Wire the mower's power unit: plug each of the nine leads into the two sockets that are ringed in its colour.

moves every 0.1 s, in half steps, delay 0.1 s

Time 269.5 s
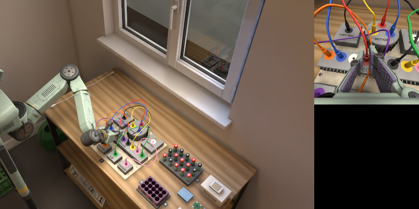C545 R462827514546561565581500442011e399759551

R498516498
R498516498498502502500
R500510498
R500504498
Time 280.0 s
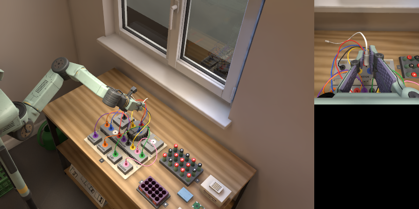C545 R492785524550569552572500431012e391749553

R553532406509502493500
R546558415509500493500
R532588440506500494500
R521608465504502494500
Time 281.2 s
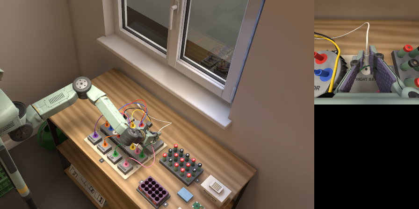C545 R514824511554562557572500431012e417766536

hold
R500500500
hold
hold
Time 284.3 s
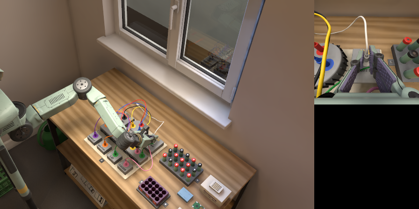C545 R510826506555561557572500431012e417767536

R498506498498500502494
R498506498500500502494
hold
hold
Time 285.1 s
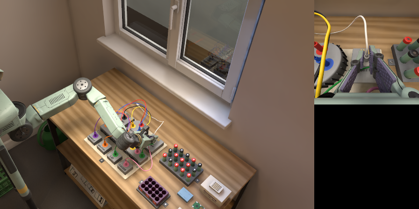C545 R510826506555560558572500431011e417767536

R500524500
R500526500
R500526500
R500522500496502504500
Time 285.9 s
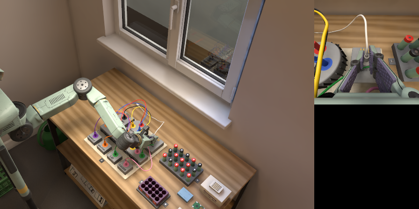C545 R510828506555561557572500430011e417768536

hold
R498498498
R500500500500500500500
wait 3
R498498498500500500511
hold
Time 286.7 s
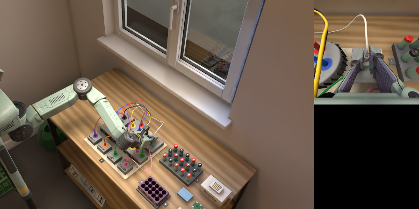C545 R510828506555561557572500430011e417768536

hold
hold
hold
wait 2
R485476485500502500505
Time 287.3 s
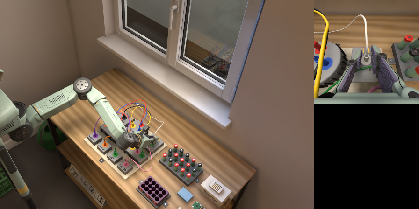C545 R510827506555561557572500430022e417767536

R470450470
R460424465498504502500
R460408467496508504500
R466396477496512506500
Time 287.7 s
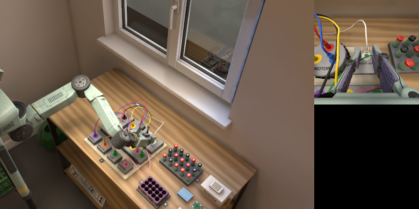C545 R504818501556562555570500429027e415762537

R471390486495516508500
R474388492493518508500e462470525
R476388496493520510500e466486528
R475390508493524512500
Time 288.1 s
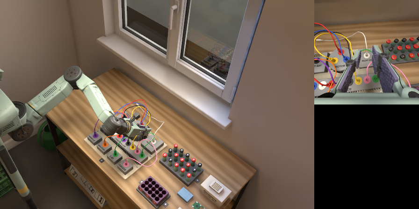C545 R497794497559566546562500422027e407752541

R476398526493528514500
R476424558491538519500
R476454587488546523500
R478480607490550525500
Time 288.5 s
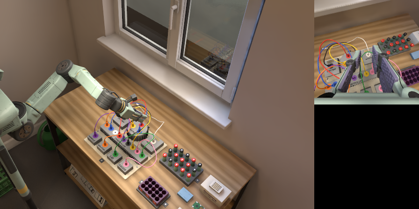C545 R492774502559575529543501410028e396749549

R480494611494552526500
R480500611496552526500
R480502609498550526500
R480502609502550528500
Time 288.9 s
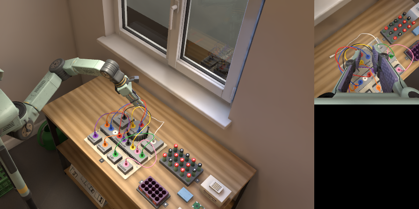C545 R487771525550587503507500400027e384757560

R483502605506550527500
R483502603508550525500
R483504605510550525500
R485516601512548525500
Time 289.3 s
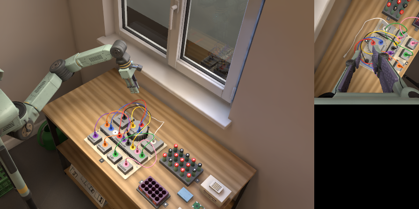C545 R482771552528595489465499406027e388756558

R487536595514546523500
R496564578515538517500
R506590563513530513500
R511604543511522511500
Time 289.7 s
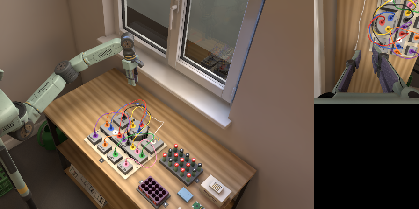C545 R480779569512599490440499420027e394756554

R516608533510518507500
R516608527508516505500
R514610529508514505500
R514614529508514505500
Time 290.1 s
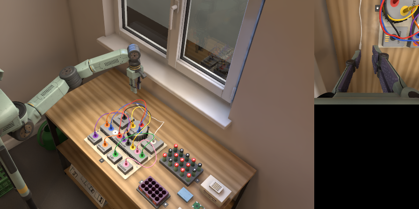C545 R483801577504600495429499430027e397766555

R514612525508514505500
R513598519506510504500
R507584513504506502500
R503562508502504500500
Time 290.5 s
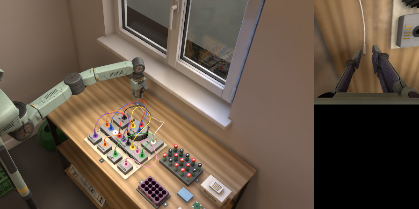C545 R486827583500600499422499437027e401778554

R502544504
R502522500
R500508500
hold
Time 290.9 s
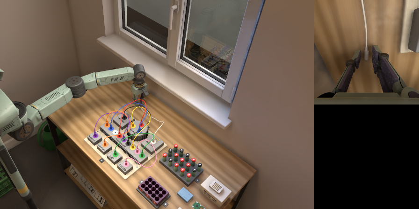C545 R486836583500600500421500438027e401781554

hold
R500510498500500500494
R500520498
R500526500
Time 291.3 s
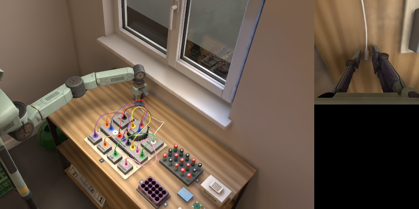C545 R486836583500600500421500438027e401781554

R502522500
R500516498
R500510498
hold
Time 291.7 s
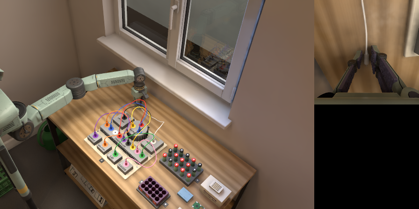C545 R486841583500600500421500438021e401784554

hold
hold
R500500500500500500488
hold
hold
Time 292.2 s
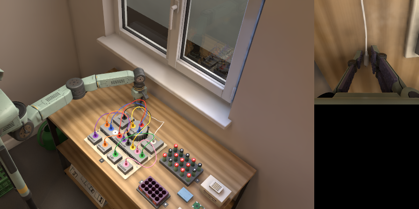C545 R486842583500600500421500438019e401784554

hold
hold
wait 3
R502466494
R503430488500498500500
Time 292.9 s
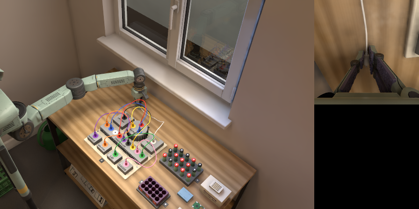C545 R486842583500600500421500438012e401784554

R497398482498494498500
R490388477496488496500
R484386477494486496500
R480382473492484495500e477456508
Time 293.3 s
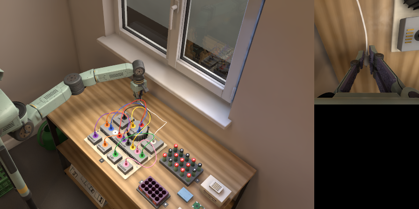C545 R486823580502600499424501435012e399775555

R478382472492482495500
R478384474494484494500e474442504
R478384474494484494500e474430498
R476386470492480493500
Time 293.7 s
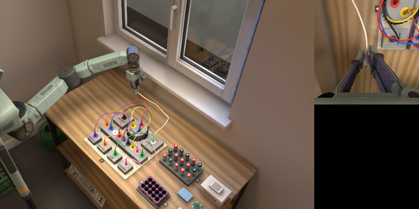C545 R481794573507600495434501425012e392760557

R469396456491472489500
R462416443489464485500
R455442429487452479500
R450470416488444475500
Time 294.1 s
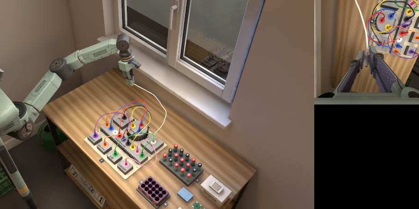C545 R475775564517598492450501414012e384753559

R445490404490438471500
R443498398492436469500e400514529
R445500398494438470500e420512518
R445502400498438468500
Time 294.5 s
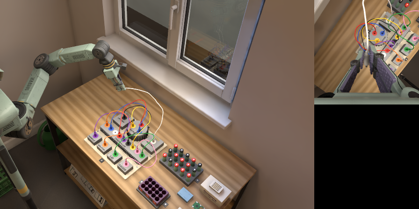C545 R462771542542591501498502400012e357755567

R443504396502436468500
R445508398506438470500e497456484
R458530411510438473500e550464479
R471558428514438475500e586462470
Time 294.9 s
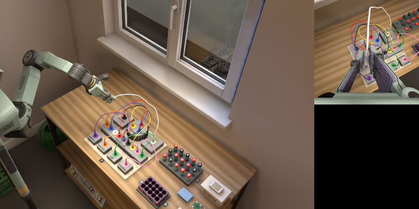C545 R450772521556578528543501410012e355746564

R489586459514448479500e598478469
R505606484511458483500e596492471
R516616503509468489500e586502472
R518620507509474493500e586514472
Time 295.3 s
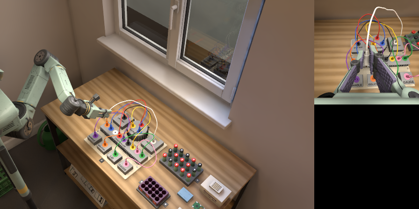C545 R448788513552567553571500429012e371742559

R515618509506482494500
R513616513502488496500
R522594530500494498500
R535566547
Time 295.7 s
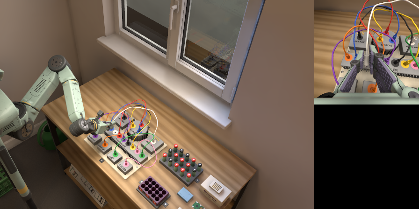C545 R452814516547561564580500441012e387748555

R535538551
R527514538
R516504523
hold
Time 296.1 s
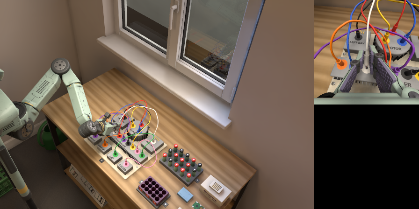C545 R458823525546561564581500441012e386753558

hold
hold
hold
R500508496
R498516494
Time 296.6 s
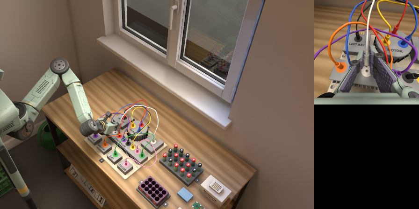C545 R459824526547561564581500441012e386754558

R498518494
R496512494
R496506494
R494506494
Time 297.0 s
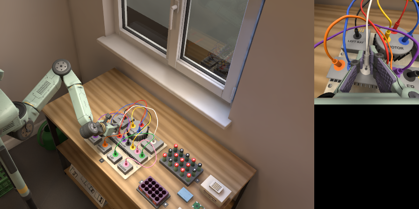C545 R459826524547561564581500441012e388755558

R494504494
R494500494
R493500489
R491498487
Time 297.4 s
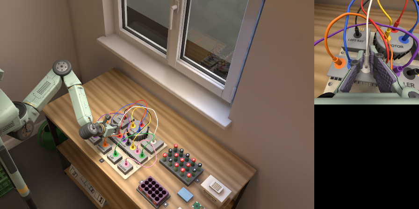C545 R458826524547561564581500441012e388756557

R491500485
R491502485
R491504487
R491504489
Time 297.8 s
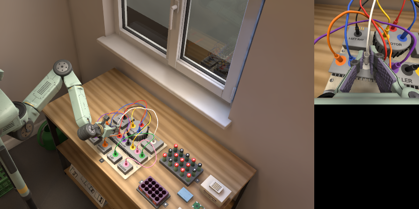C545 R456826521547560564581500441012e389755557

R495504492
hold
hold
hold
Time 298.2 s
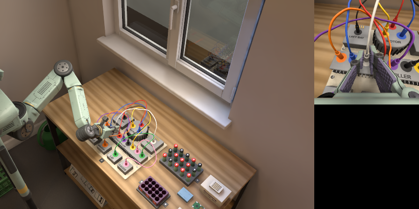C545 R455826520547561564581500441012e390756556

hold
hold
hold
hold
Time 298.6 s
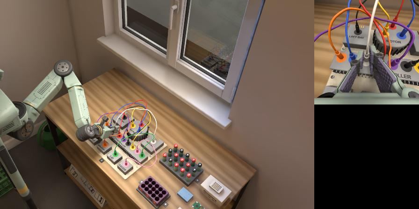C545 R455826520547561564581500441012e390756556

hold
R500504500498500502494
R498504498498500502494
R498506498498500502494
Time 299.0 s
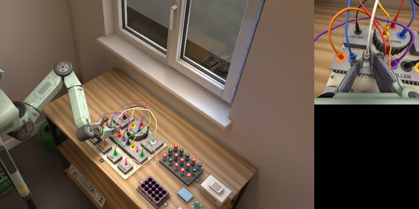C545 R455826520547561564581500441012e390756556

hold
hold
R500508500
R500512500
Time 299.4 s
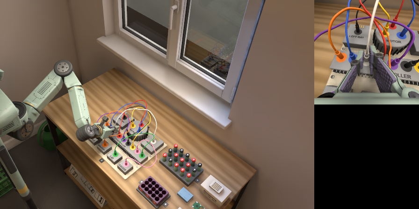C545 R455826520547561564581500441011e390756556

R500516498
R500518498
R500522500
R500522500
